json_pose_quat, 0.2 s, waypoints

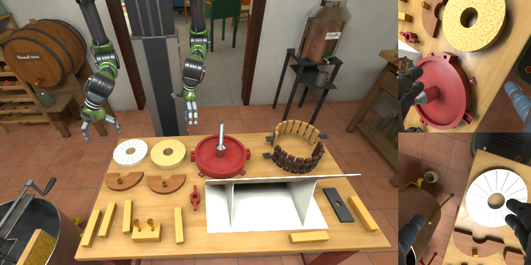R 386 -213 142, -1 -2 -100, -36 93 -1, 112, tips 0 -65 146, 12 64 147, -12 64 147. L 324 168 143, 50 -5 -86, -84 -27 -47, 112, tips 0 65 146, 12 -64 147, -12 -64 147. Base. Camera 1039 206 730, -73 0 -68, 4 100 -3
{"right": {"position": [0.386, -0.213, 0.142], "rotation": [0.006, 0.184, -0.983, 0.007], "gripper": 0.112, "thumb": [0.000, -0.065, 0.146], "index": [0.012, 0.064, 0.147], "middle": [-0.012, 0.064, 0.147]}, "left": {"position": [0.324, 0.168, 0.143], "rotation": [0.136, -0.766, 0.588, -0.223], "gripper": 0.112, "thumb": [0.000, 0.065, 0.146], "index": [0.012, -0.064, 0.147], "middle": [-0.012, -0.064, 0.147]}, "base": [0.000, 0.000, 0.000]}

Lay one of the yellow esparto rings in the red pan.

{"right": {"position": [0.386, -0.183, 0.137], "rotation": [0.006, 0.249, -0.969, 0.005]}, "left": {"position": [0.344, 0.163, 0.137], "rotation": [0.082, -0.870, 0.450, -0.185]}}
